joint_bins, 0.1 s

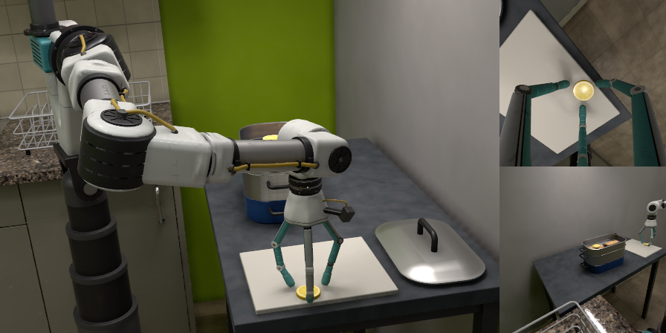R joints 109 107 -122 108 -100 78 3, 290 -530 868, -1 0 -100, -100 0 1, 61, tips 0 -37 199, 32 18 199, -32 18 199. Torso joints 400. Base. Camera -255 -1407 1527, 41 83 -37, 88 -47 -7

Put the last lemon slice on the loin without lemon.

128 128 127 128 128 127 128 80 128 132 128 125 126 128 131 126 128 128 128 128 128
